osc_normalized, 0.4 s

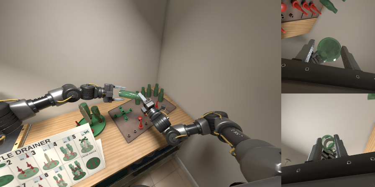R 585 -79 300, 90 40 14, 20 -9 -98, 30. L 634 28 296, 20 -91 -35, 49 -22 85, 66. Base. Head -9 40. Camera 134 -13 711, 75 -12 -65, -15 -99 0

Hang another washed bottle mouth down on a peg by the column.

[0.000, 0.000, 0.000, -0.003, 0.003, -0.006, 1.00, 0.002, 0.000, 0.003, 0.000, 0.000, 0.000, 0.29, 0.000, 0.000, 0.000, 0.000, 0.000]
